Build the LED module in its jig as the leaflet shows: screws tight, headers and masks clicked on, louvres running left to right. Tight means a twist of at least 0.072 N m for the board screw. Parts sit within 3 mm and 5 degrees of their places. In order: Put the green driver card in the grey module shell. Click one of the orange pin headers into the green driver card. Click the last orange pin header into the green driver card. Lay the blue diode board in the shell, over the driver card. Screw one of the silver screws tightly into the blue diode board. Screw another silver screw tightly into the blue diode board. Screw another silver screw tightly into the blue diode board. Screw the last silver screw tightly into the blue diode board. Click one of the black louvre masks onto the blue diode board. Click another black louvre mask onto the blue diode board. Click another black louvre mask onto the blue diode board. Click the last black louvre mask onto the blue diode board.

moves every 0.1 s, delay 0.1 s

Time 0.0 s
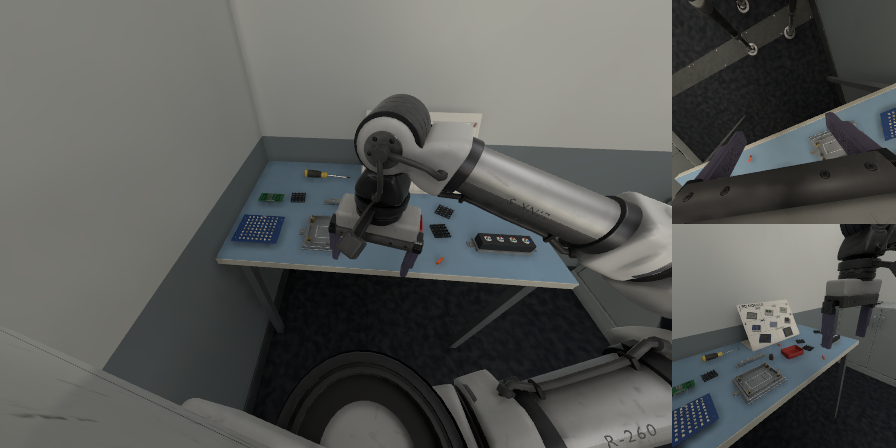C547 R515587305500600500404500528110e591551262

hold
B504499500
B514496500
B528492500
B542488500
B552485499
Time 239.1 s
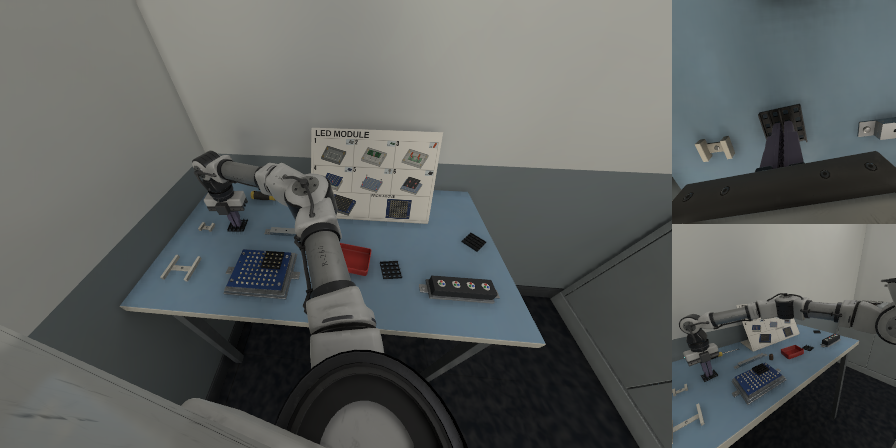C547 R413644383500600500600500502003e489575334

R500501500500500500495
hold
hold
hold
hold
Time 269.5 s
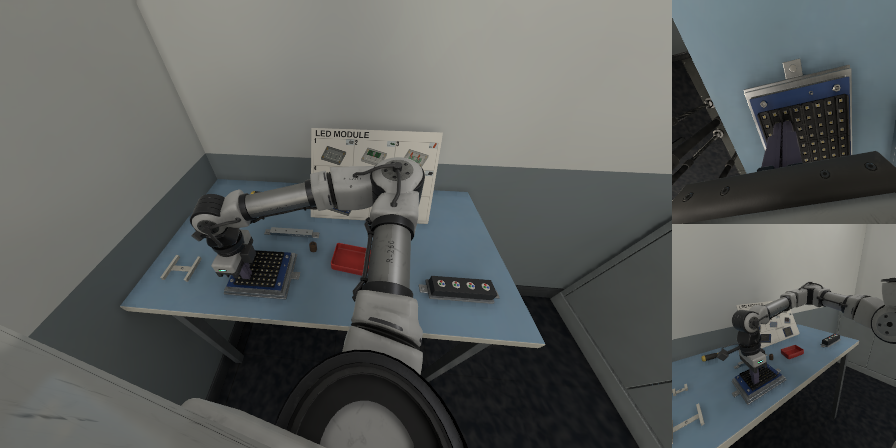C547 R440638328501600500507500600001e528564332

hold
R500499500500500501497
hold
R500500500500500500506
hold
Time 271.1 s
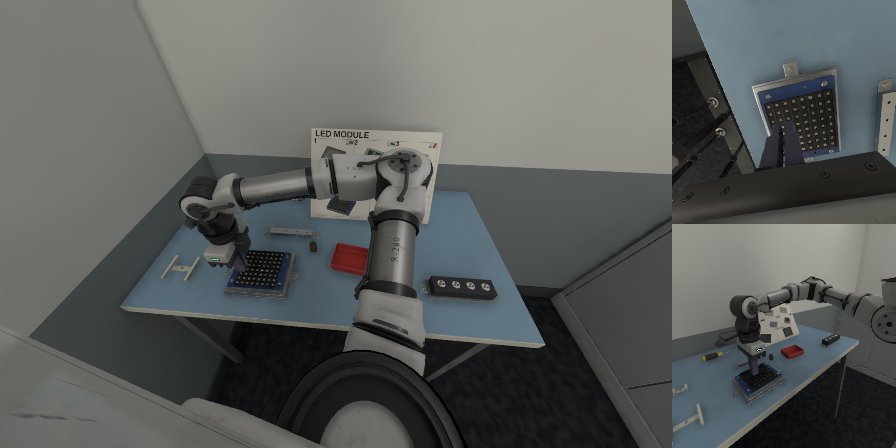C547 R439623328500600500507500600005e529557331

R499473488500500500540
R498484485500500500540
R499493487500500500540
R499498490499500500540
R499500495499500500540
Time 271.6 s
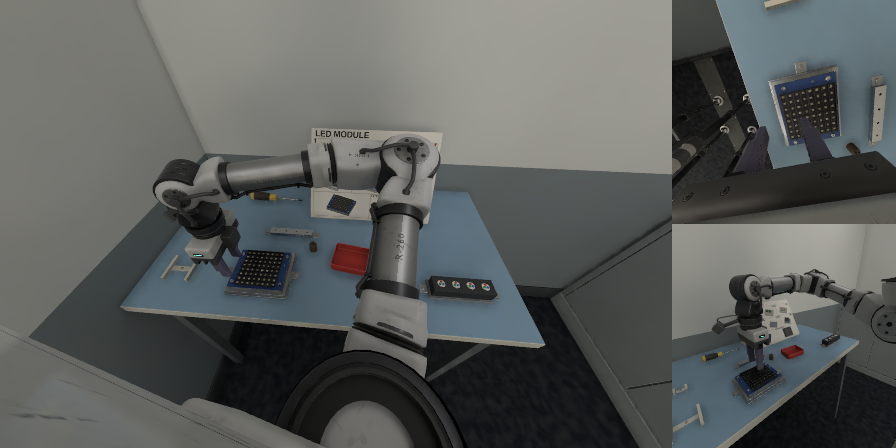C547 R439615321500600500507500600047e529552329

R500501498500500500540
R500501500500500500538
R500500500
hold
hold
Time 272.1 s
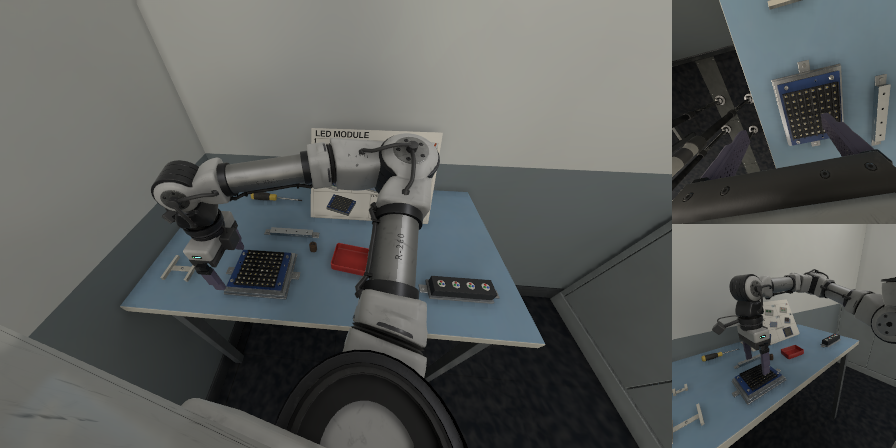C547 R439615321500600500507500600100e529552329

hold
hold
hold
hold
hold
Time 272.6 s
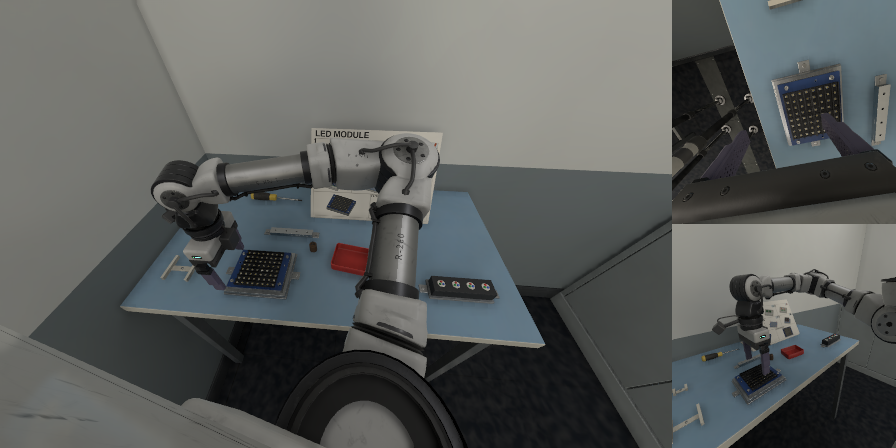C547 R439615321500600500507500600100e529552329

hold
hold
hold
hold
hold
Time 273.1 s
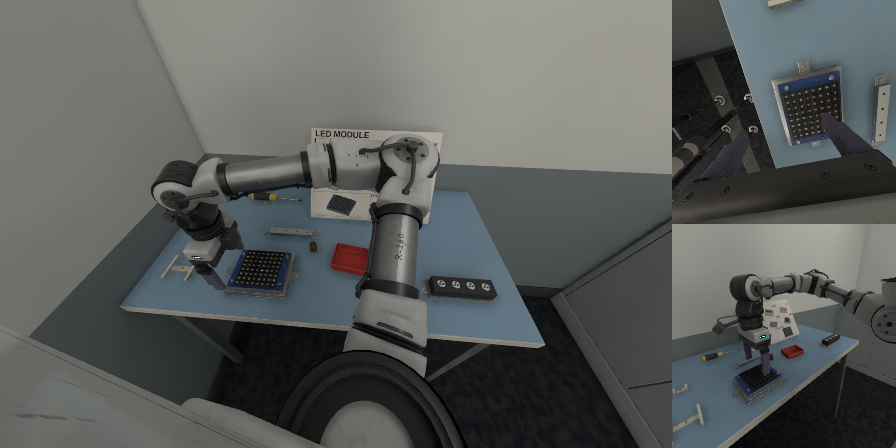C547 R439615321500600500507500600100e529552329

done
